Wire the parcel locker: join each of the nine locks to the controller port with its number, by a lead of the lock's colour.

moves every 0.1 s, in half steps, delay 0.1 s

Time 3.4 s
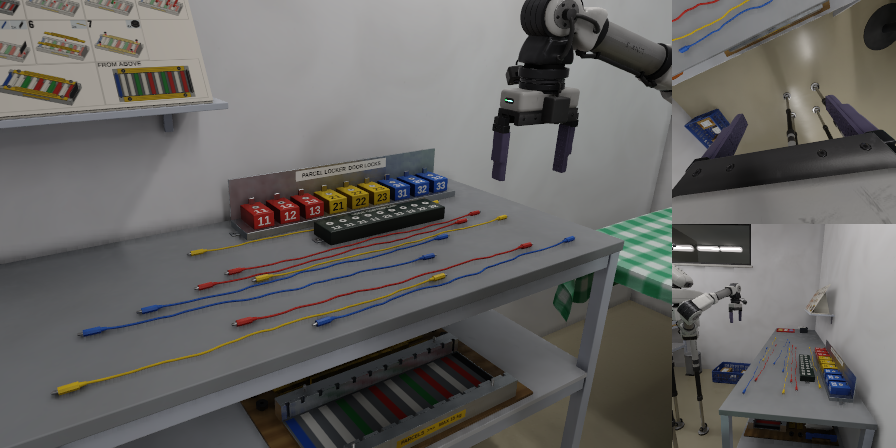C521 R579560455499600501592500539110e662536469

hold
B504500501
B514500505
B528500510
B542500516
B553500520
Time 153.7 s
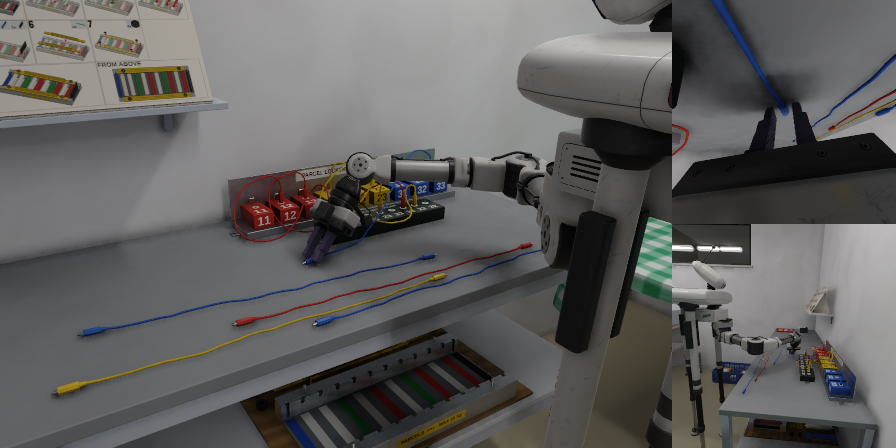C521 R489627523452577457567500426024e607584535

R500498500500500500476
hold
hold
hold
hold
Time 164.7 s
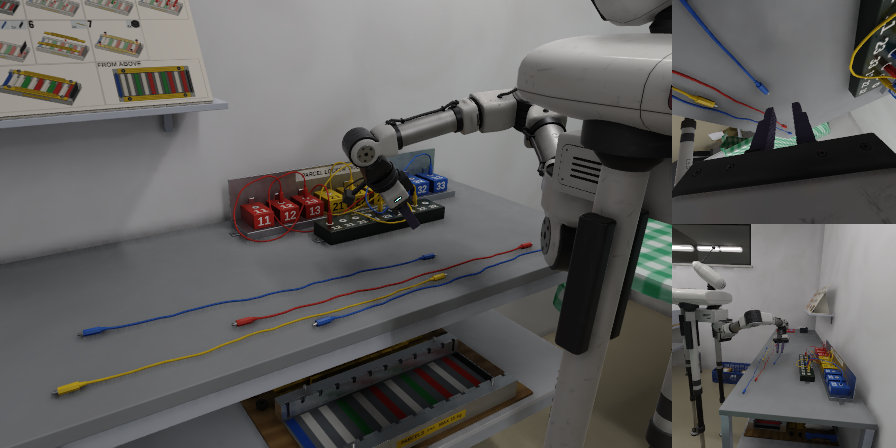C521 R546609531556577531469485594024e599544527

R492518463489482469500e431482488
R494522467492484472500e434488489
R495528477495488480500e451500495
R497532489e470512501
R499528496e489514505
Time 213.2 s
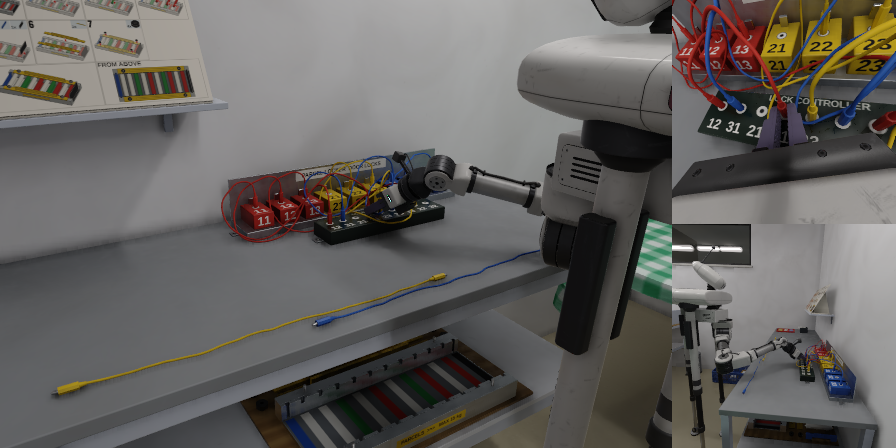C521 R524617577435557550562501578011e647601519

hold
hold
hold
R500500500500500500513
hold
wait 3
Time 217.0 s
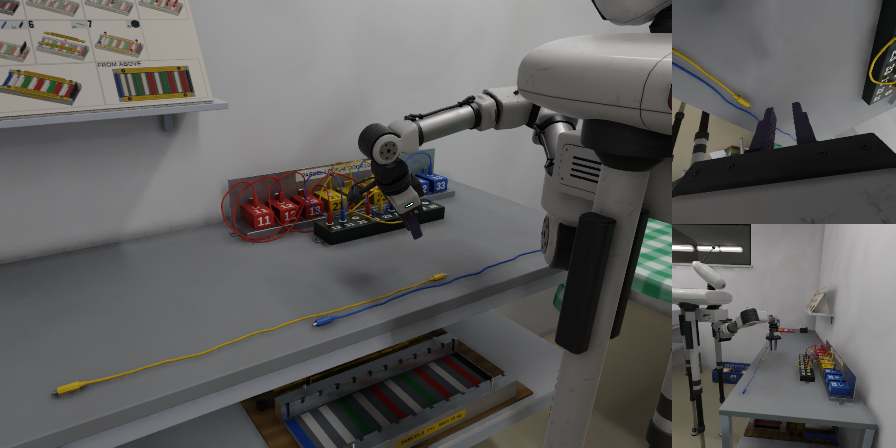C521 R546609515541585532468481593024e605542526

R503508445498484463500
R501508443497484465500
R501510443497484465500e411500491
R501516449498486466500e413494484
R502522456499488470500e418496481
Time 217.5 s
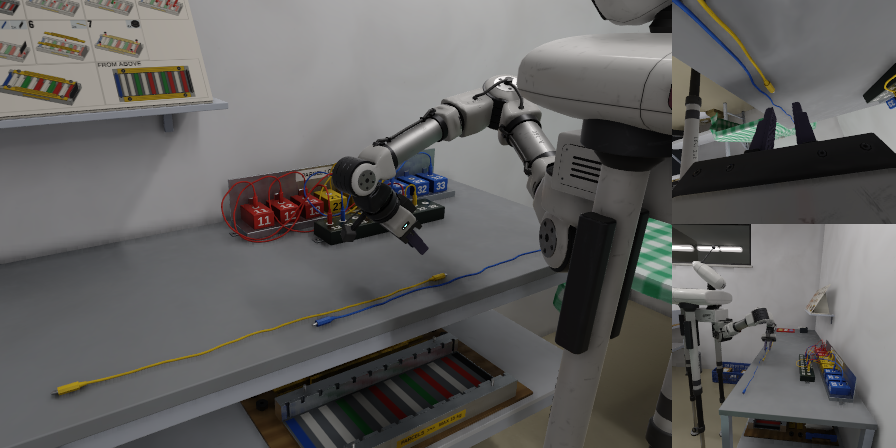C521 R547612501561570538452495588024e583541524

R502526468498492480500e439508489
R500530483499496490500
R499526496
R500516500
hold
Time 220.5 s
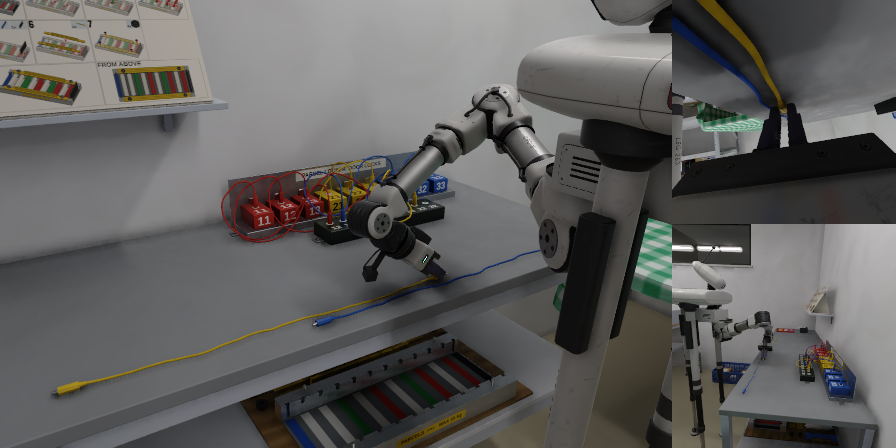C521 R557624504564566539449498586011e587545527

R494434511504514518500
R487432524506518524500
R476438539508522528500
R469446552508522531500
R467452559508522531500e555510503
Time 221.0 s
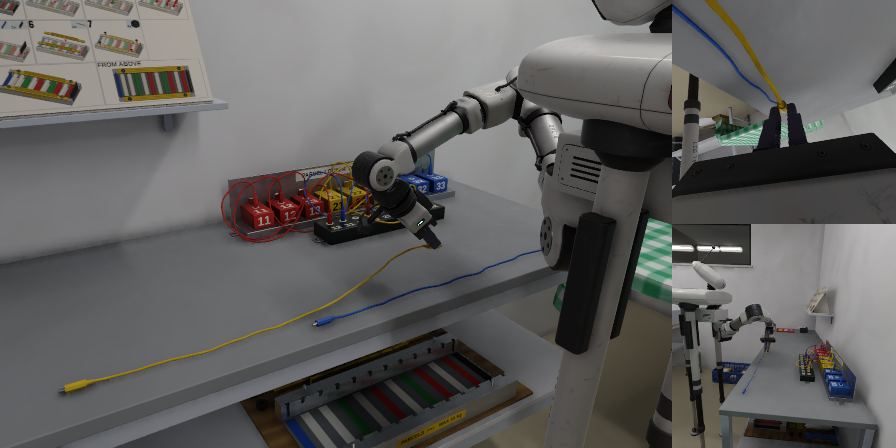C521 R553608511554577533466484593011e602536523

R466456560509522530500e546520508
R466460560509524530500e537512504
R465460561509524530500e530498496
R463460563509522533500e526498495
R462462564509522533500e521500496
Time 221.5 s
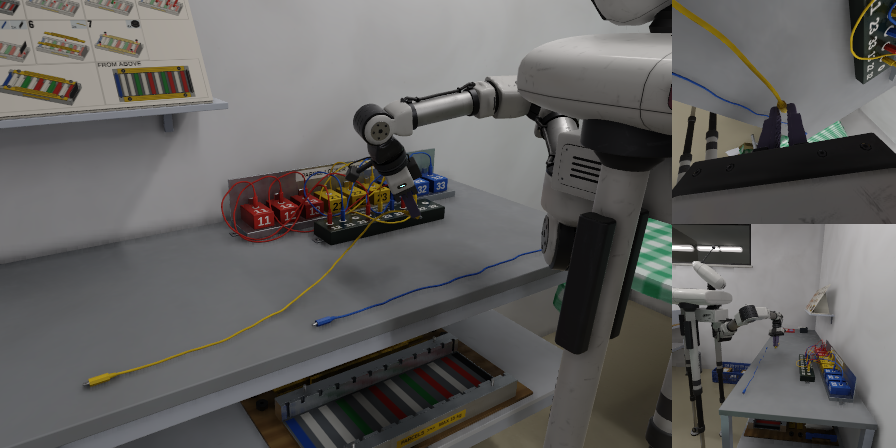C521 R544597526538588530491472595011e611538523

R463466566508522531500e517502498
R462470564509522530500
R462474564509522530500
R460476566511522531500
R460478568509522533500e504510504
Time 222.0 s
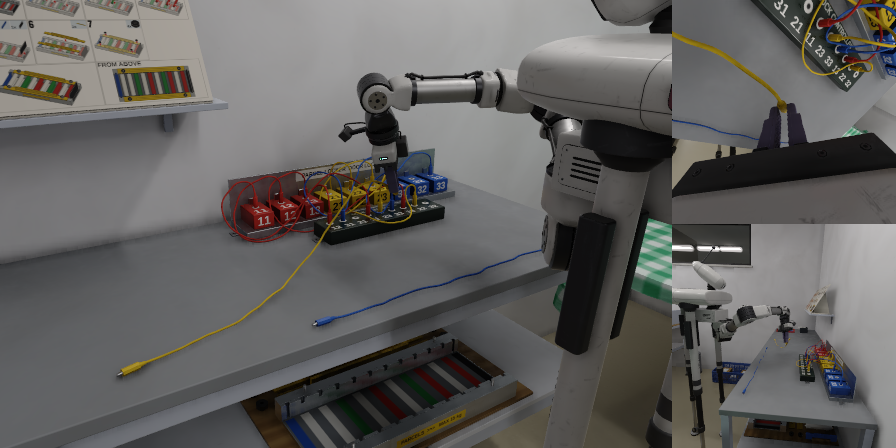C521 R534590542519593530518466592011e614540524

R460480568509522533500e501518510
R459484567508522531500e497540520
R457488568508522531500e492544521
R456490570509522530500
R457490571511522531500
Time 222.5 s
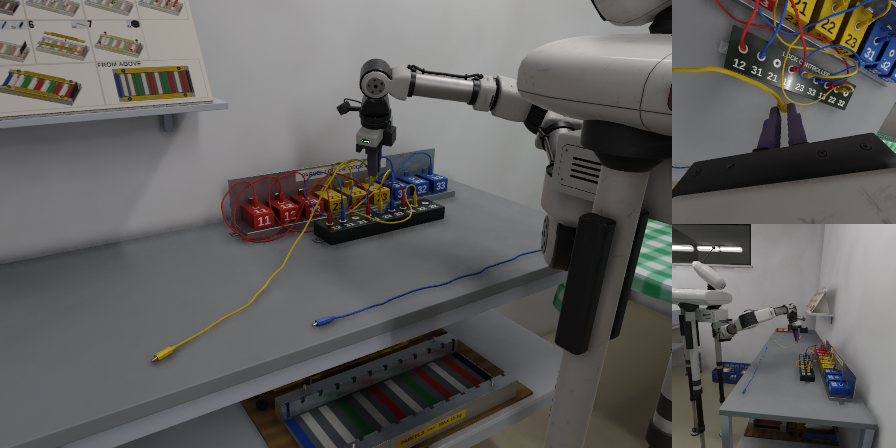C521 R524586560500594535545469584011e612547528

R457492568511522531500
R457494571509522533500e490518510
R457494571508522531500e486516508
R457494571508522531500e483518508
R457496571509524533500e481524509
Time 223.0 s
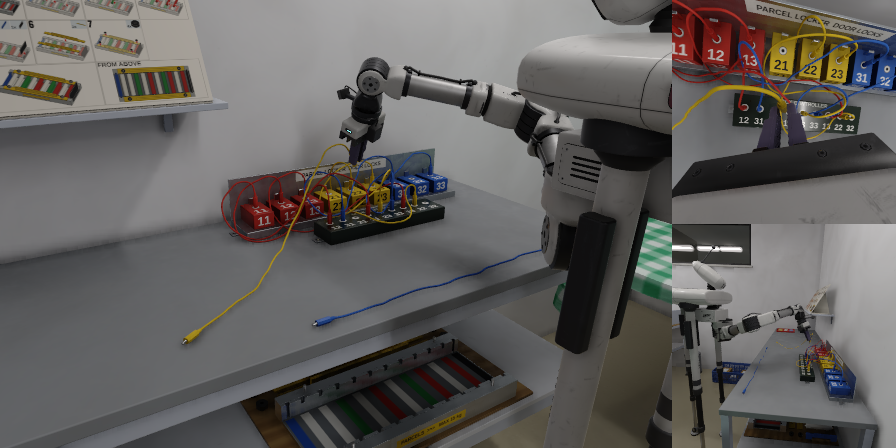C521 R513584577483589543567479571011e609552530

R456496572511524531500e479522509
R456498572511522531500e479524509
R457510571509522530500e479530509
R459528570508520528500e477538511
R468554556507514521500e481544512
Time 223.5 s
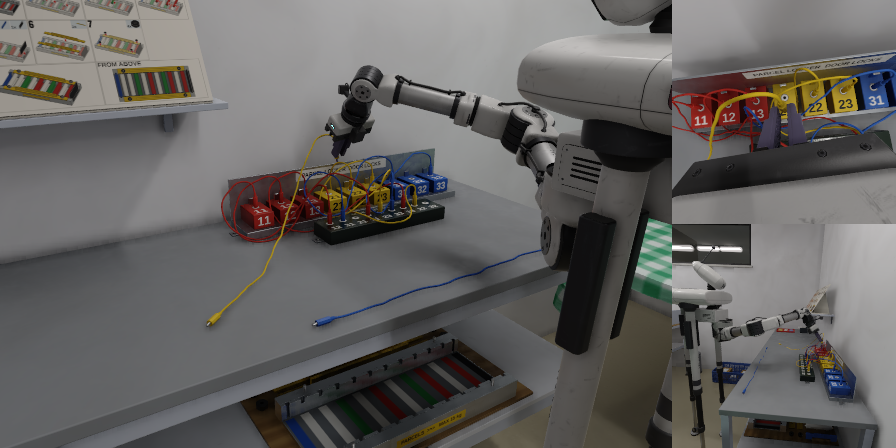C521 R502585596470579553583495555011e602560533

R479572536504508513500e491548511
R490580518e500544508
R493572510e500534506
R496556504
R499540501
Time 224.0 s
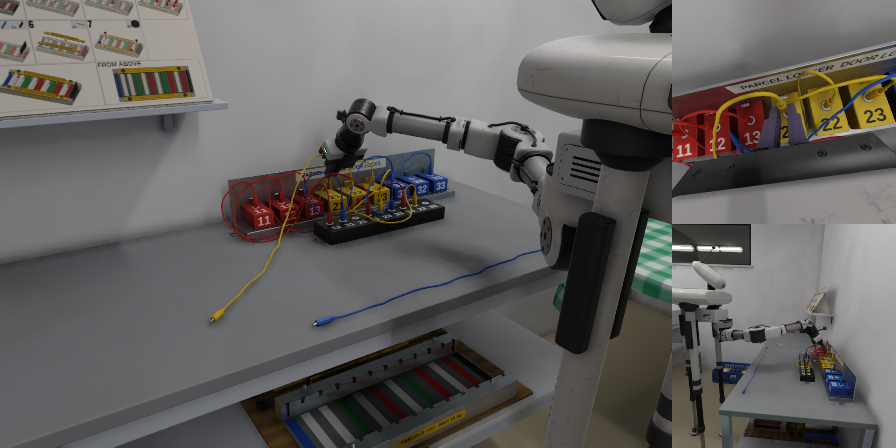C521 R499603601467576556586499552011e601569534

R501522499
hold
hold
hold
hold
R499508501
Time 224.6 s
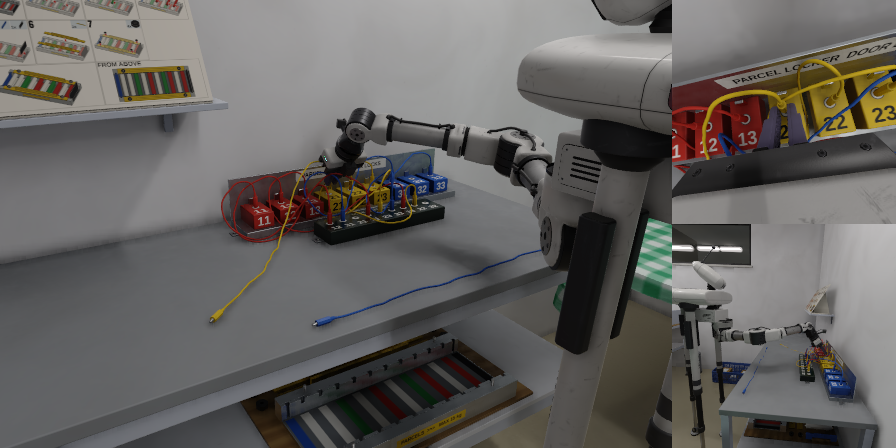C521 R499605601467576556586499552011e602571535

R499516501
R499522501
R500520500
R500520500
R503522500
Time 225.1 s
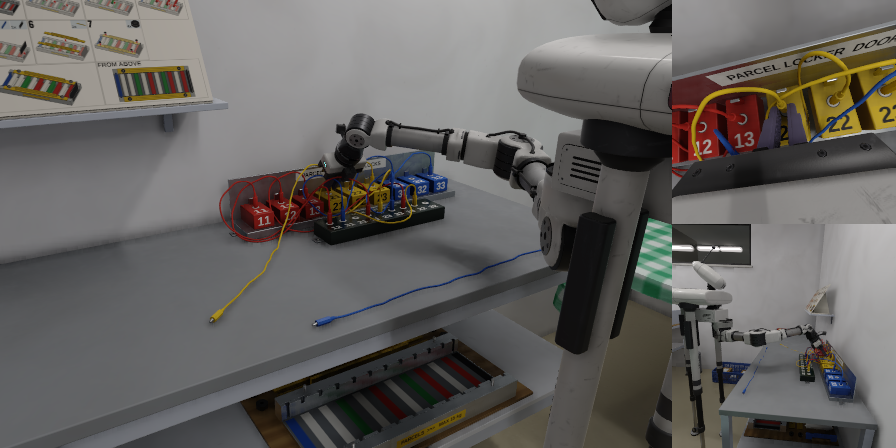C521 R499609601467576556586499552011e602573535

R501528501
R501532501
R500530500
hold
R501522501494500497500
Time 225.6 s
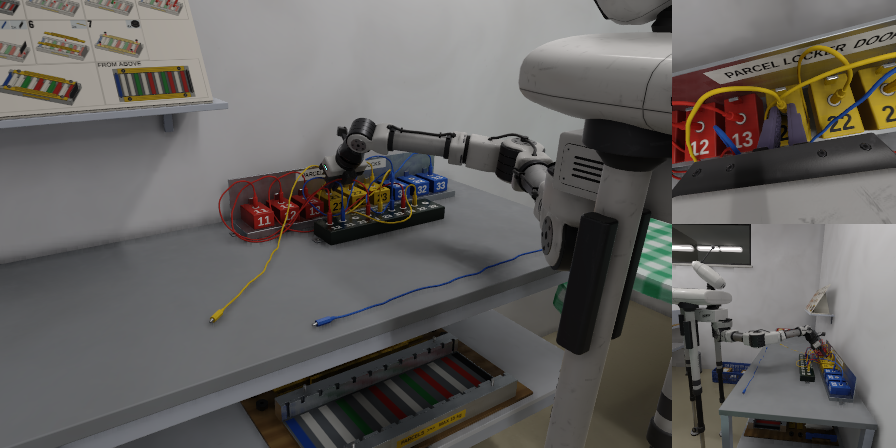C521 R499610601466574558585499552011e603575535

R501516501e494494500
R501510501
R500506500
R500504500
hold
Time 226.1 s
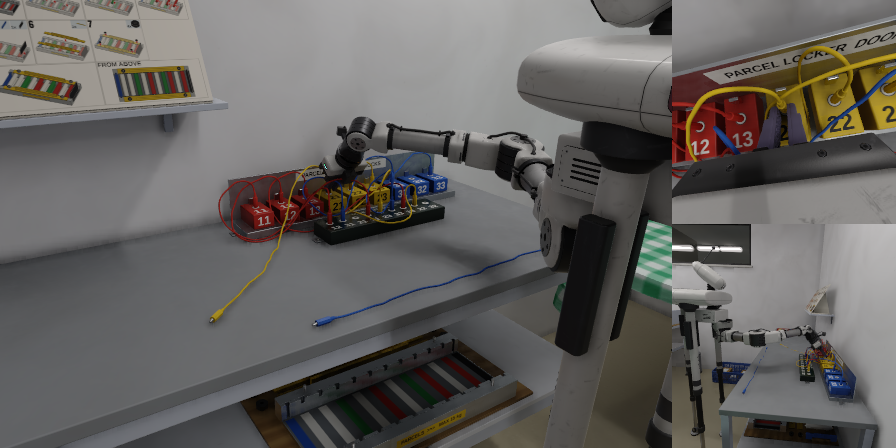C521 R499610601466576556585499552011e602573535

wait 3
R500502500499500499510
R500500500499500499507
hold
R499496501
R497488506
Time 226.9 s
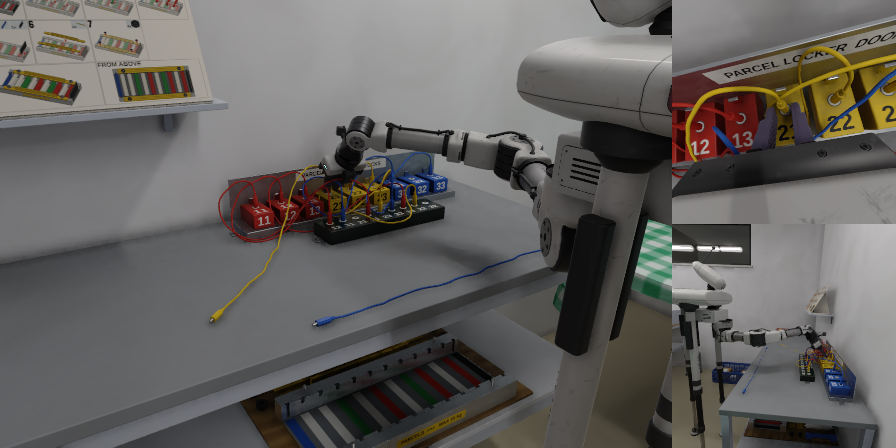C521 R499610601467576556585499552021e602573535

R493478510
R491474514
R491474511
R496484507
hold
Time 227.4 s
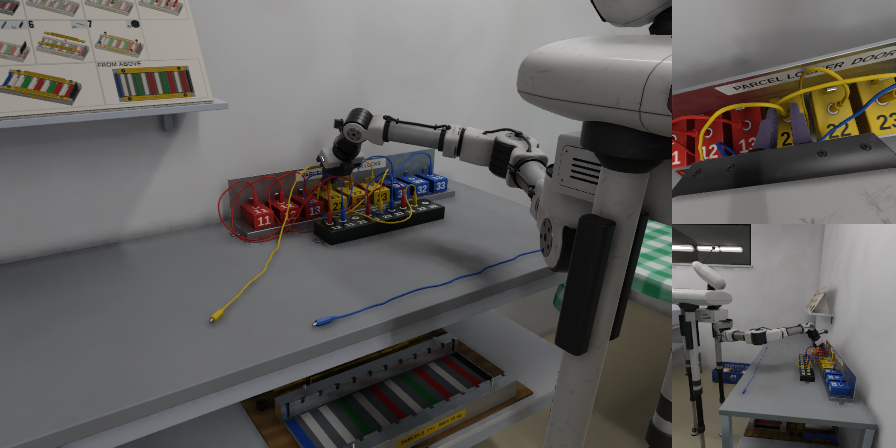C521 R497605604467576556585499552018e598571535

hold
R500500500500500500482
hold
hold
hold
hold
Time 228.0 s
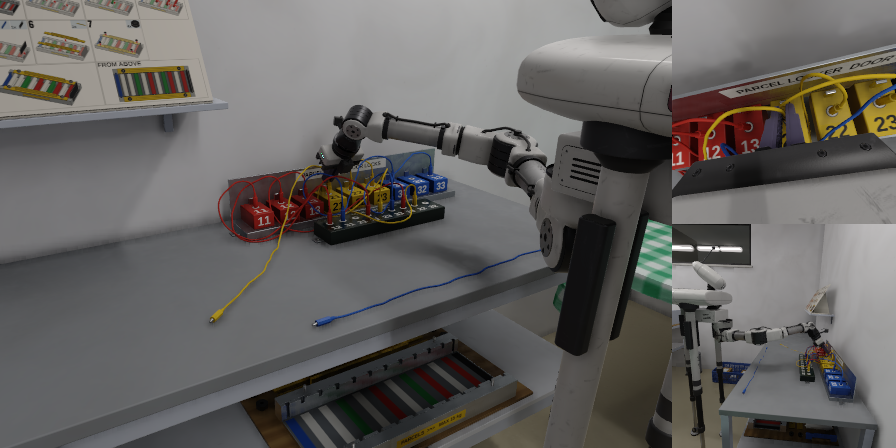C521 R497604604467576556585499552006e598571535

hold
R500502500
R500508500
R500514500
R499520501
R499526501
R499532501
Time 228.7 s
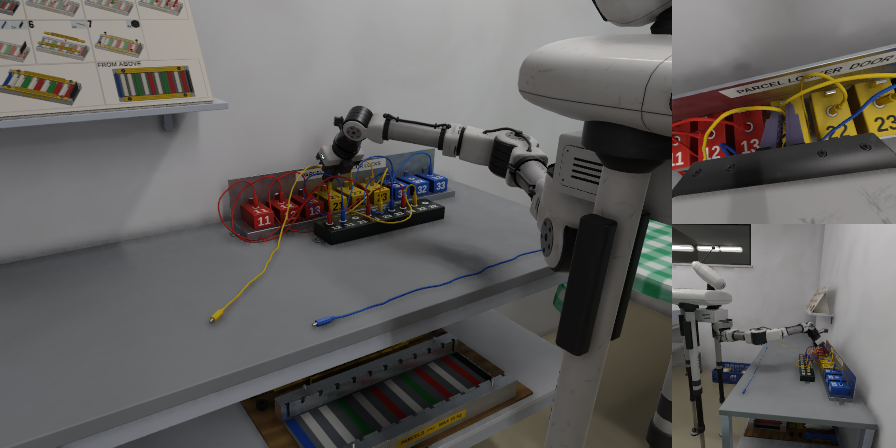C521 R497604604466575557585499552006e599572535

R500538503
R500538503
R500530503
R500524503
R500516503e499496499
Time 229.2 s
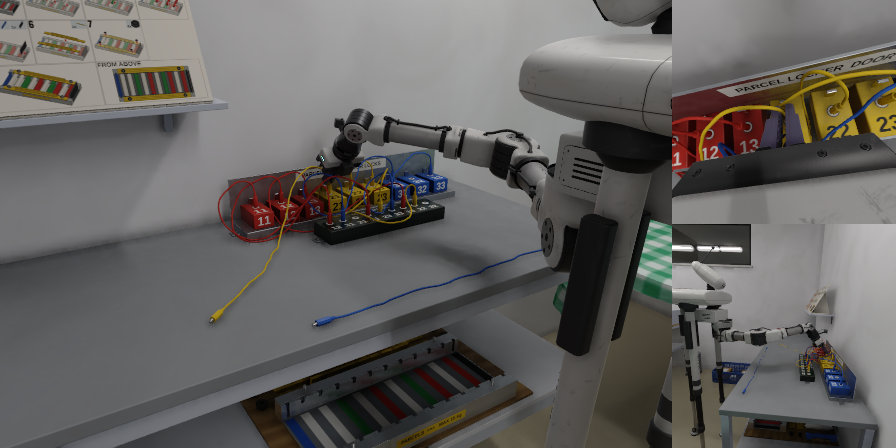C521 R497605604466575557585499552006e599573535

R500508503
R499500501
hold
hold
hold
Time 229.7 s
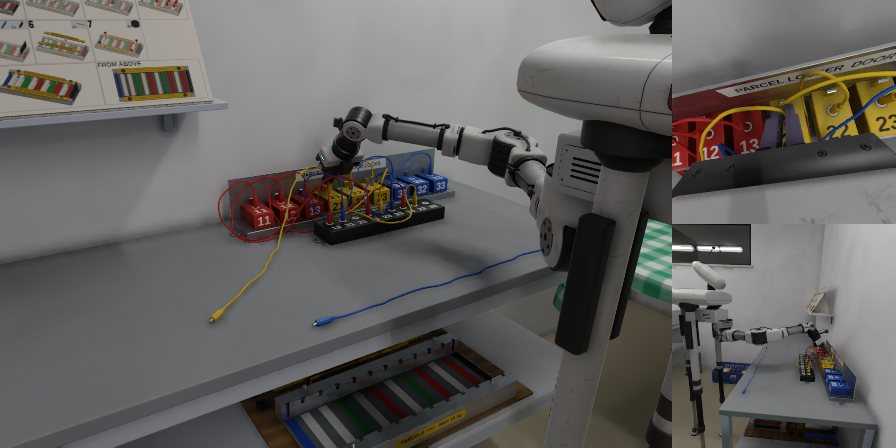C521 R497605604467576555585499552006e598571535

hold
hold
R500498500501500501518
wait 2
R500498500500500500500
R500500500
hold
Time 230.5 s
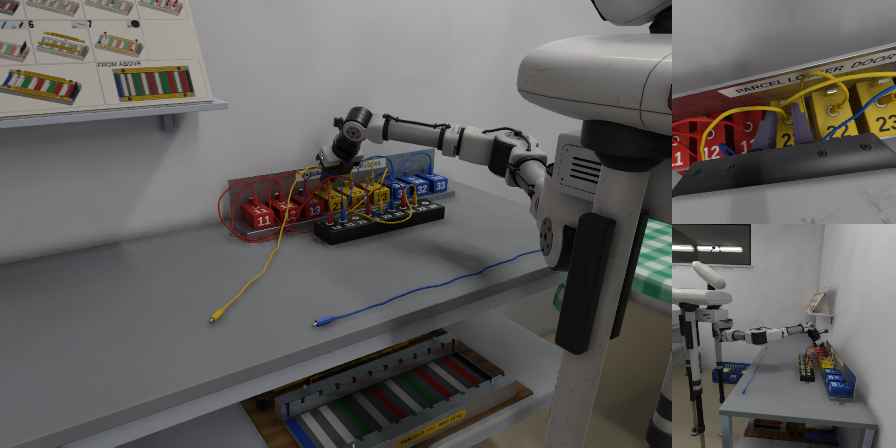C521 R497605604467576556585499552024e599571535

R503496497
R509484489
R515462478496502498500
R519442468489506500500
R514432454479510498500e500456492
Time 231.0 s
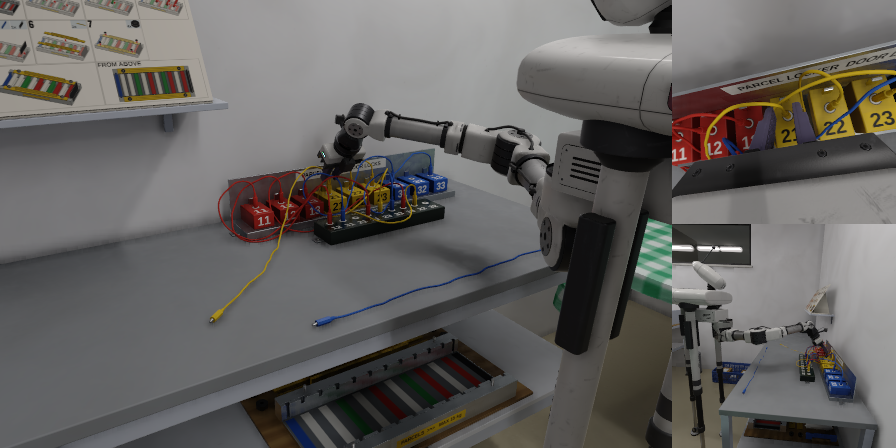C521 R499600601468577555586500551024e601568534

R509434439472512496500e483450491
R492446422466514496500e469456491
R475472405463516496500e458472493
R463492394462518495500e449482493
R456504387463516493500e446492493
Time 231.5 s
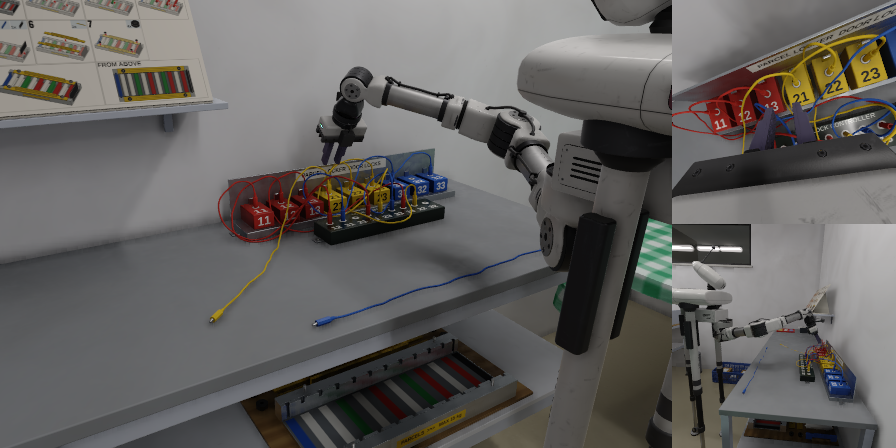C521 R498588582475590536591509539024e593559532

R453506384465516495500e446498493
R453508384463516496500e445502494
R452508386463516496500e446504493
R452506386463516496500e445508492
R452506386463516496500e446512490
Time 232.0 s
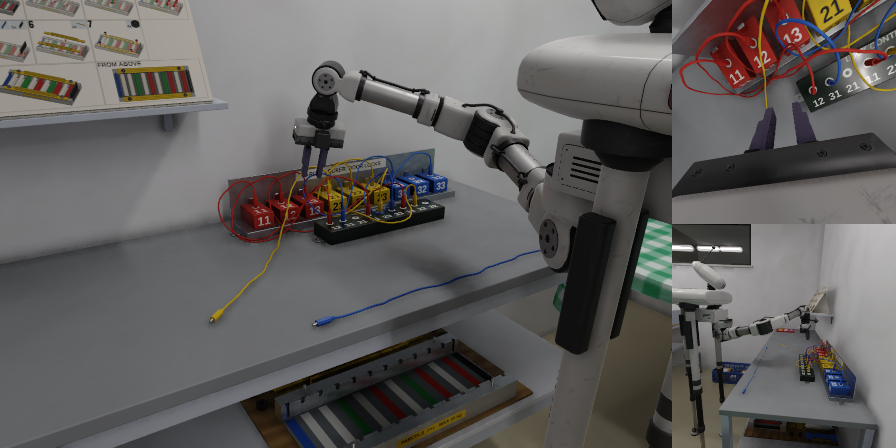C521 R486589553482598509596515522024e580559530

R452506386463516496500e446516490
R453506384463516496500e449516490
R453504384463516496500e451518489
R452506386463516496500e452520488
R450510387463516496500
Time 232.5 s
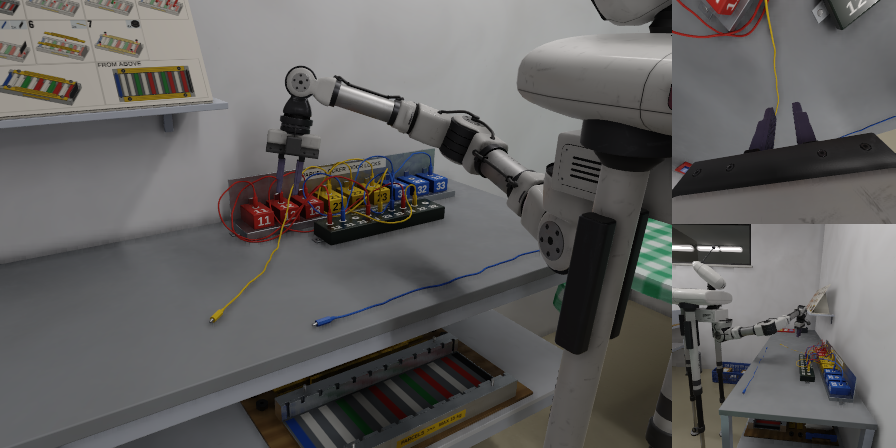C521 R475590524485597481599516503024e567563528

R453516387463516496500
R455522389463516496500
R455532391463516496500
R456542396463516496500e473554492
R460556403463516496500e478560494
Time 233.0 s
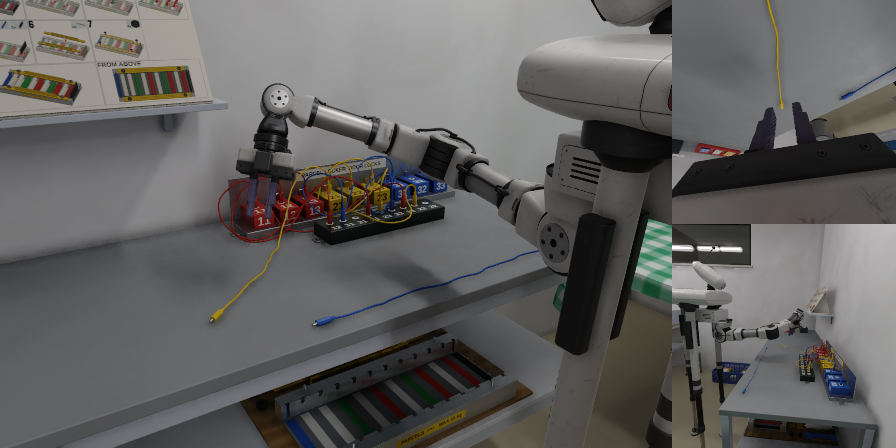C521 R463596496484587453598510485024e558575525

R463566411463516496500
R467572421468514498500
R473570437475512497500
R484560460484508498500
R493548481492504500500
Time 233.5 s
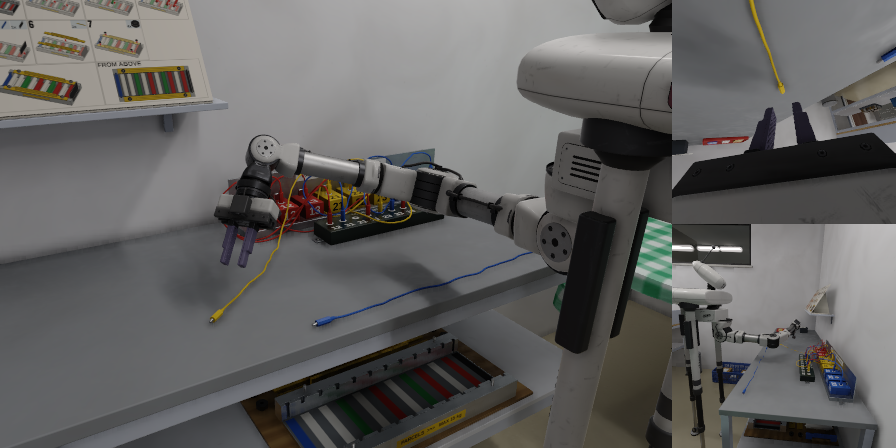C521 R455612477480572434596500471024e554591523

R499532496
hold
hold
hold
hold
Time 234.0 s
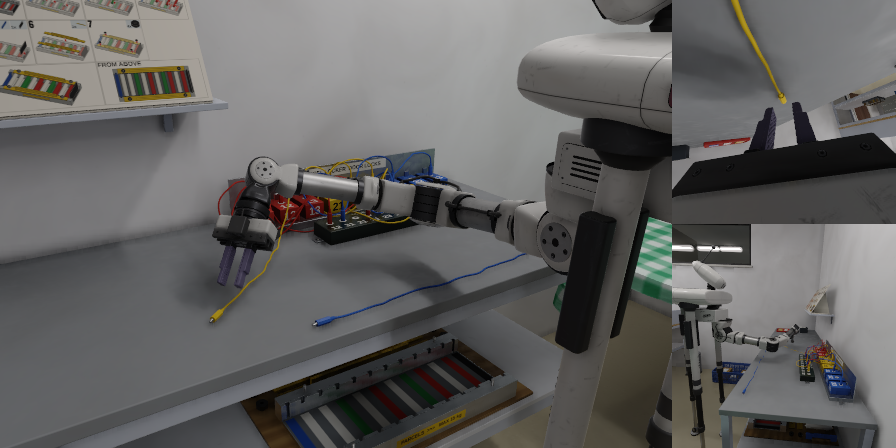C521 R454618475479571433596500470024e555595523

hold
R495506489
R491512476e490498496
R484520460
R481522457
R484524460
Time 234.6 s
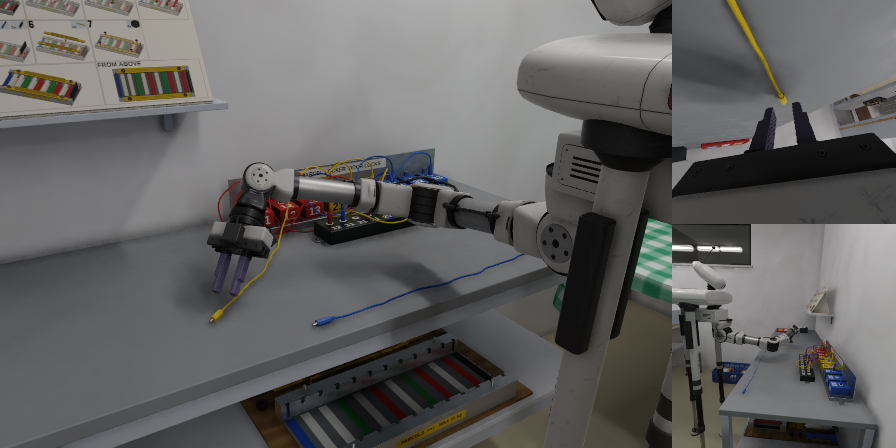C521 R452621469479571433596500471024e552595521

R489524471
R495526483
R496524490
R497516494
hold
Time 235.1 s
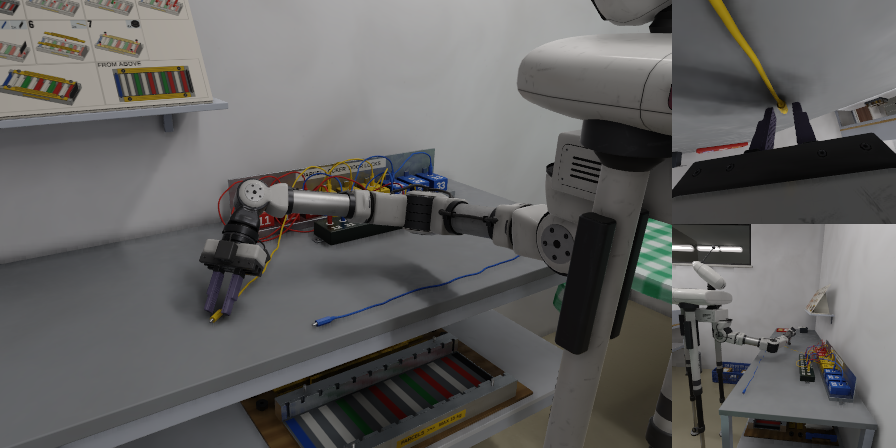C521 R450627464479571432596500471024e550598519

hold
R500498500501500501476
hold
R501500501500500500500
hold
hold
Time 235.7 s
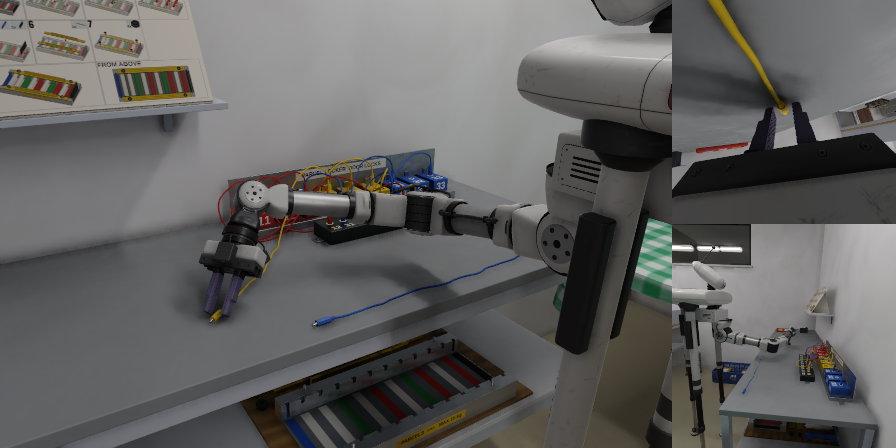C521 R450627464479571433596500471014e551598519

hold
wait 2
R500484500503498500500
R500466500507498502500
R500438503513494502500e487446501
R504422510518492502500e489426503
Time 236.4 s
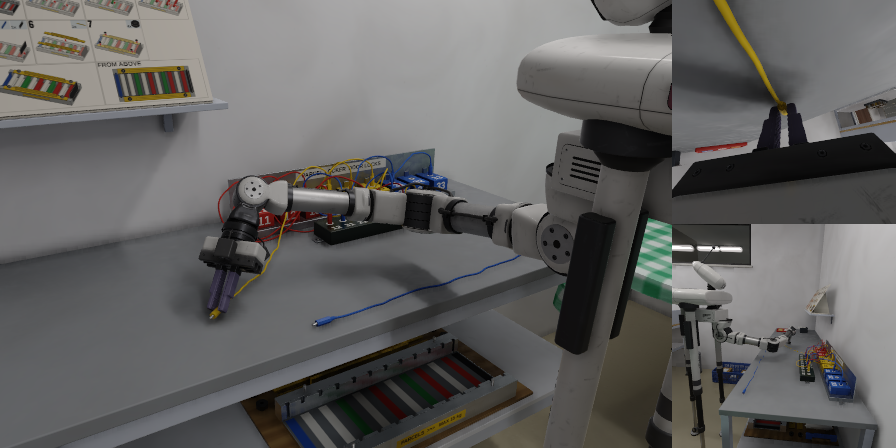C521 R450622464479573435596502472011e549593519

R513414534528488504500
R525420561534486504500
R535428583537484504500
R540440594537484504500
R541448599537484504500e535434514
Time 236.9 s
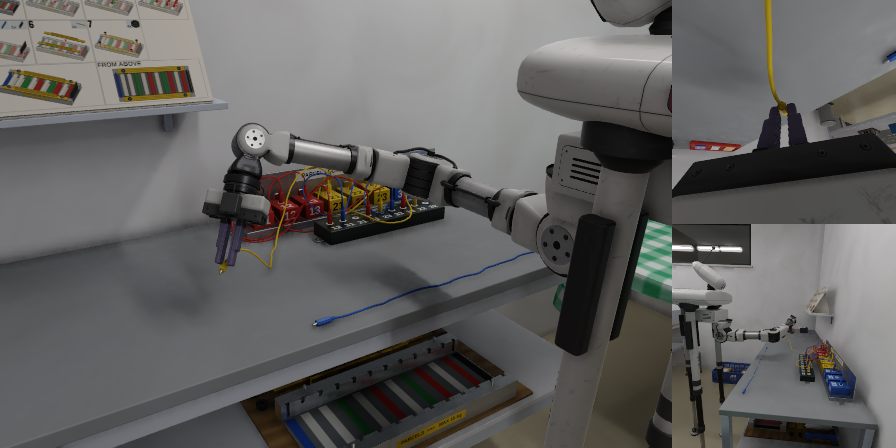C521 R455603477483587454598511484011e552574522

R543450603537484504500
R543450603540484504500
R540450603540484504500
R540450603537486504500e544448508
R543450603537486504500e546450508
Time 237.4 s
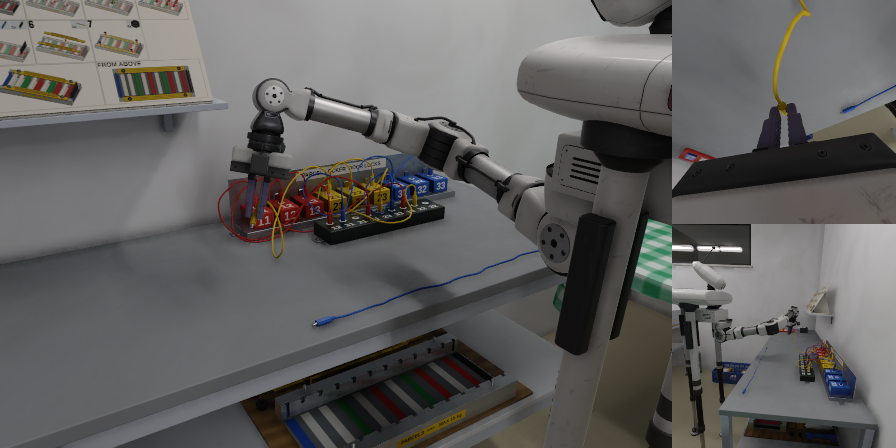C521 R466590503484597482599517503011e562560524

R546454603538484505500e552452508
R546456600540484504500
R550462599538484502500
R554466597537484504500
R559472596538484505500e575476512
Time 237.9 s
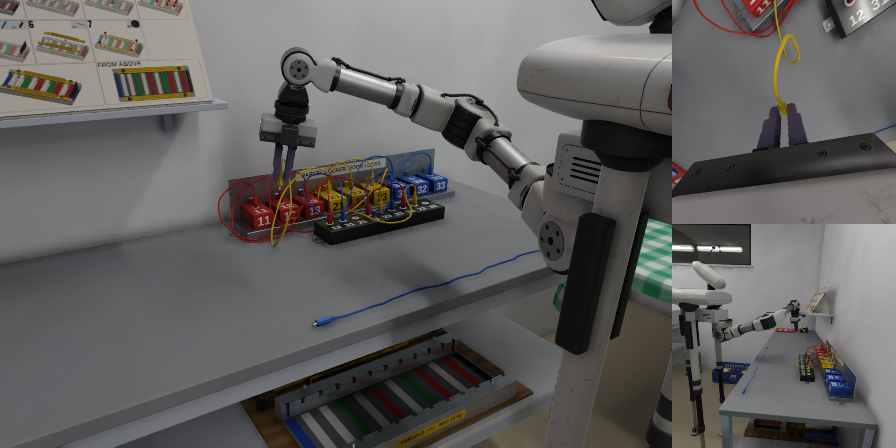C521 R477579528481597512596516522011e576551527

R563478595538486505500
R569486592538486505500
R574494589537484504500e599502511
R580502587537484504500e606506507
R583508584537486504500e610514503
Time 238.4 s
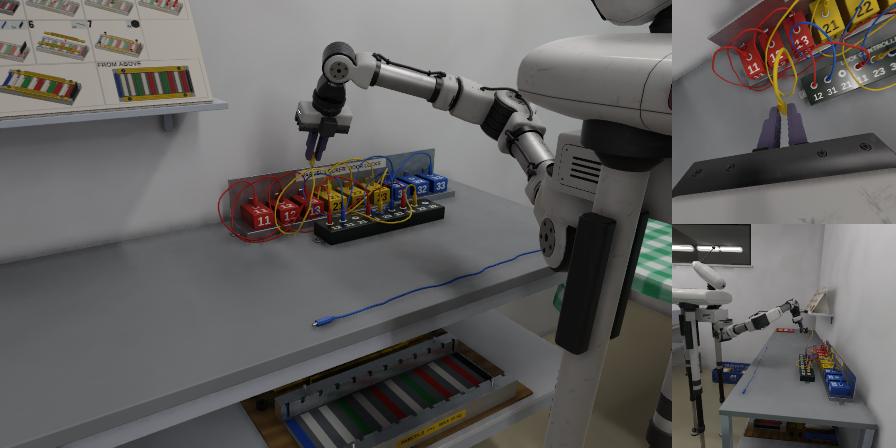C521 R494575552473588539591510539011e600550530

R584520580537486504500e613530500
R580534575534486504500e609538496
R568560560528488504500e595550495
R551582542521492502500e574554496
R531602518511496500500e547554500
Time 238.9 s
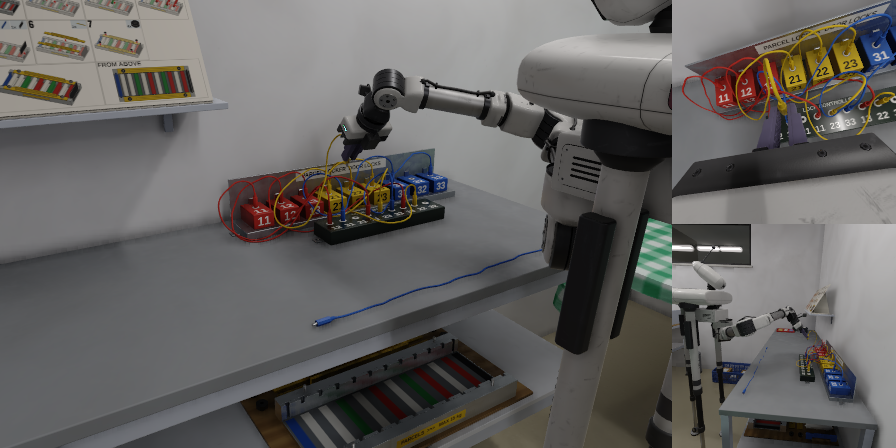C521 R513584570465573559586501551011e624560529

R514606503e525552503
R504594496e508546506
R502576496500500500500e507538504
R500556497e506528503
R500540497
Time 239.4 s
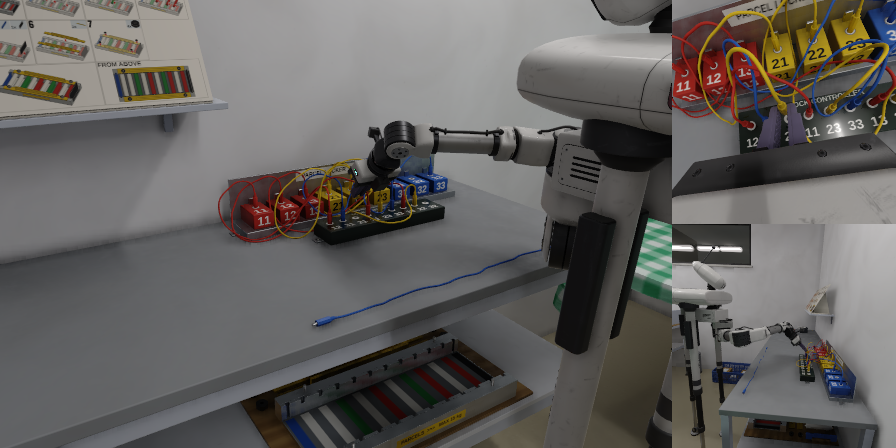C521 R516607571464570561585499552011e628571530

R500522500
R500508500
hold
hold
hold
R499510501
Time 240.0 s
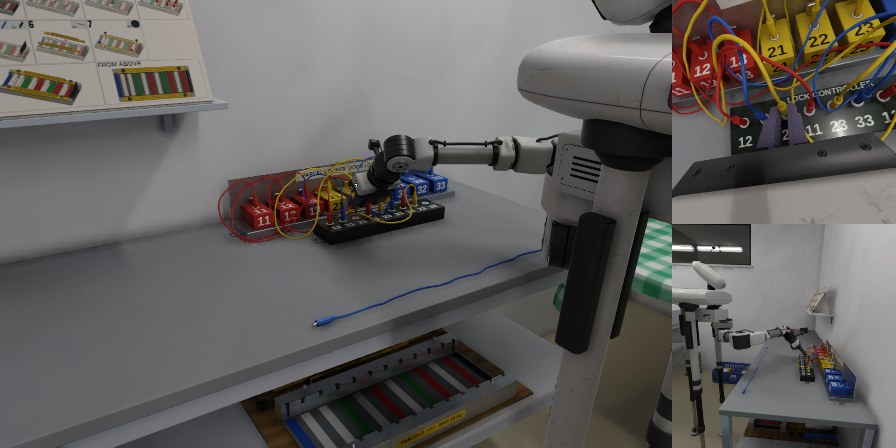C521 R516611571464571561585499552011e628572530

R499520501499500501500
R499524501
R500522503
R500520500
R500524500
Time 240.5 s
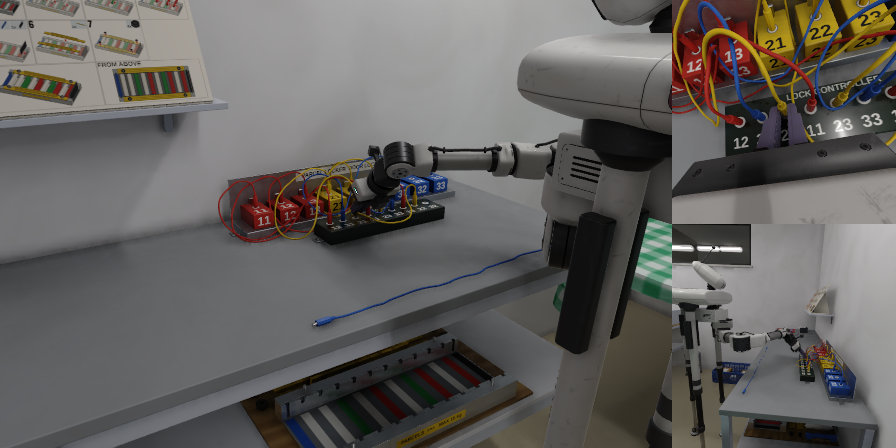C521 R516615571463570561585500552011e628576530

R500530500
R501532501e503508500
R501526501
hold
R500520503
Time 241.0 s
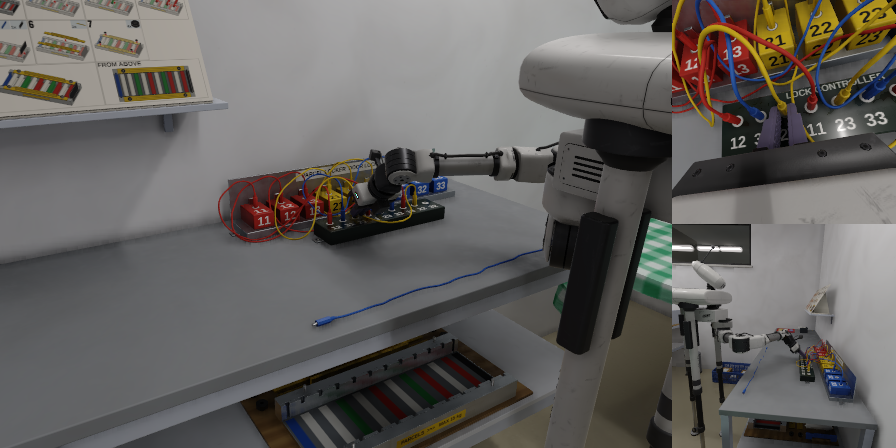C521 R516617571462568562585500552011e629577530

R500512503
R500506503
R501500501
hold
hold
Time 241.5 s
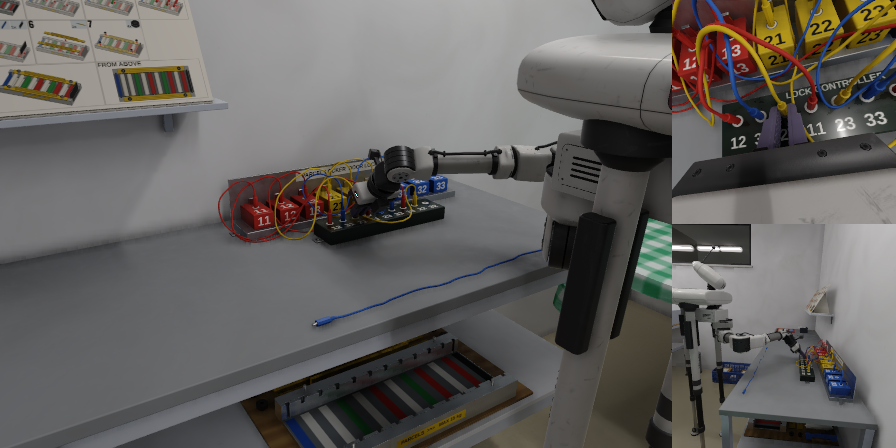C521 R516617571463570561585500552011e628576530

R500500500
hold
hold
R501500501500500500513
hold
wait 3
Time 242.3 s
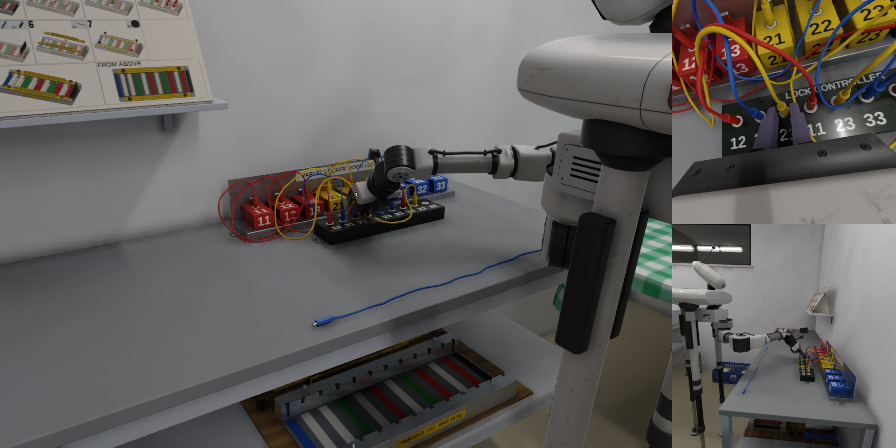C521 R516617571463571560585500552024e628576530

hold
R503494494
R507484485
R515470472499496496500
R522458460497492489500e517456489
R531450451496488482500e519440485
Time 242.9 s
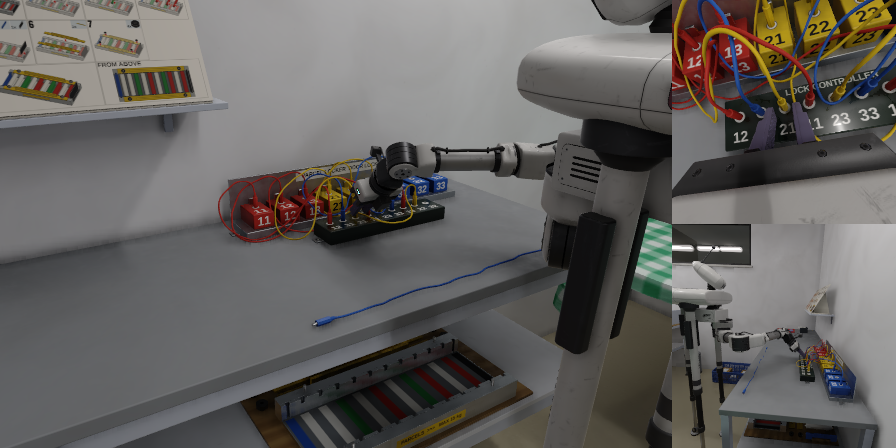C521 R518613567463572560584499554024e631572529

R534448443495482474500e515436483
R539454446492480469500e512442483
R542462452491478467500e513446482
R550474460491478467500e519454479
R560482468492478466500
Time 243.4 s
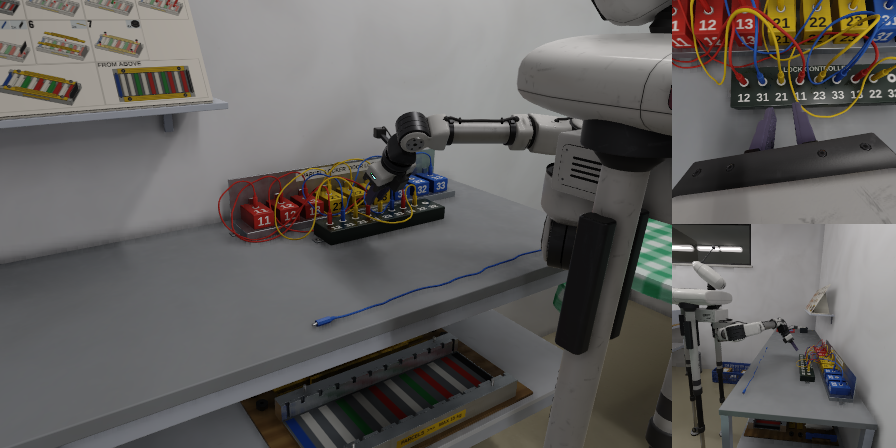C521 R528602555473582551573483567024e635557524

R568492476492478466500
R574500485491478467500
R579508491491478467500
R584512495492478466500e537486473
R585512496492478466500e536484471
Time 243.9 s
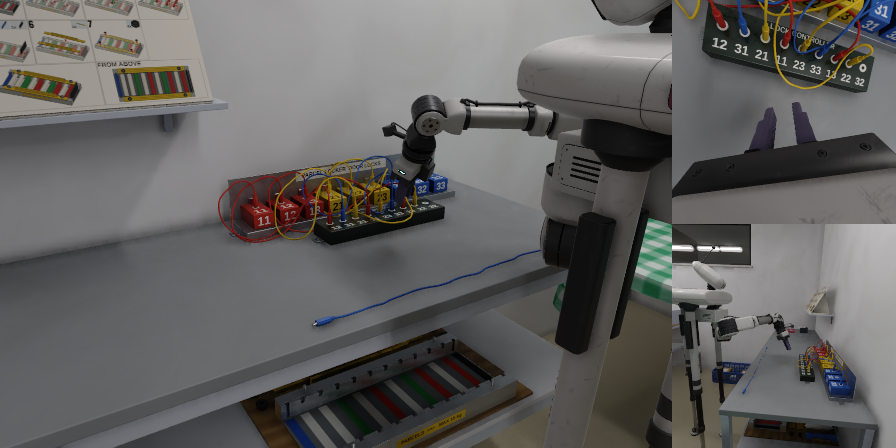C521 R546601550490591541551469580024e644553518

R585512496492478466500e536486471
R585512496492478469500e533488471
R585512496491478467500
R585512496492478466500
R585512496492478466500
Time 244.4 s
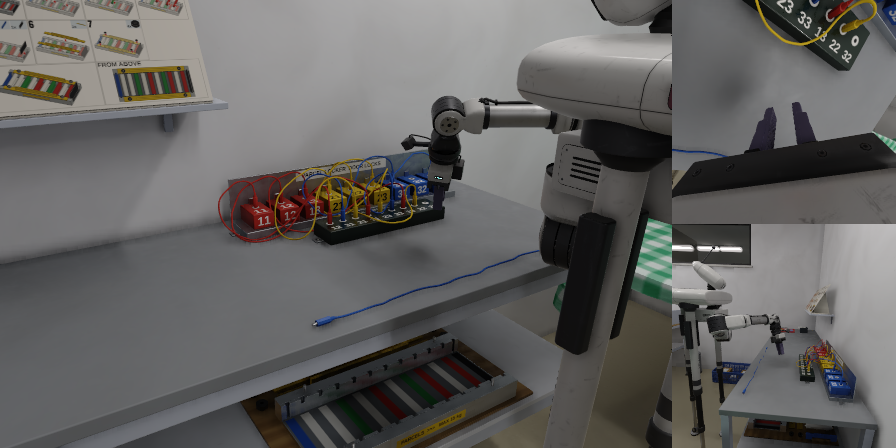C521 R568604549509593535524464590024e652550511

R585512496494478467500
R586510498494478467500e528484465
R585510496492478466500e525480465
R585510496492478466500e525482465
R585508499492478466500
